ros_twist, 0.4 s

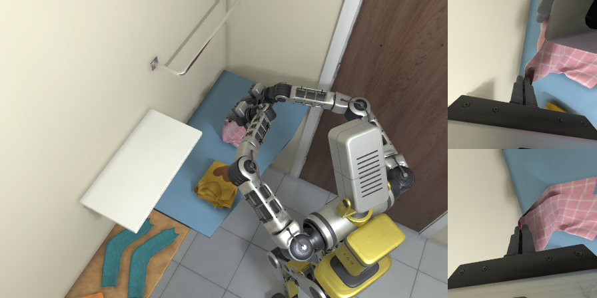R 686 -2 187, 62 41 -66, -61 -27 -75, 4. L 641 101 198, 67 34 -66, -61 -27 -75, 2. Base. Camera -145 624 1554, 43 -27 -86, -53 -85 0

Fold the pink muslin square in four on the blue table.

right_twist: {linear: {x: -0.045, y: -0.019, z: -0.081}, angular: {x: -0.07, y: 0.15, z: -0.02}}
right_gripper: {position: 0.006}
left_twist: {linear: {x: -0.053, y: -0.022, z: -0.085}, angular: {x: -0.01, y: 0.03, z: 0.00}}
left_gripper: {position: 0.000}
cmd_vel: {linear: {x: 0.000, y: 0.000}, angular: {z: 0.000}}
